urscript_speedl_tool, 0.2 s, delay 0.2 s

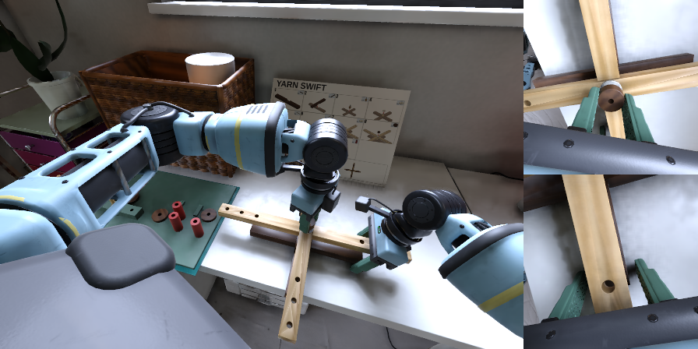R 227 493 269, -34 93 11, 30 0 95, 62. L 109 414 308, 1 100 0, 64 0 77, 31. Base. Head 39 41. Camera 510, 0 66 75, 100 0 0

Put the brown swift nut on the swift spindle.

speedl(in_tool([0.000, 0.001, -0.001, 0.02, 0.00, 0.00]), a=5) # right
rq_move(247) # right
speedl(in_tool([-0.001, -0.001, 0.002, 0.01, 0.00, -0.02]), a=5) # left
rq_move(255) # left
set_base([0.000, 0.000, 0.00])
set_head([0.00, 0.00])
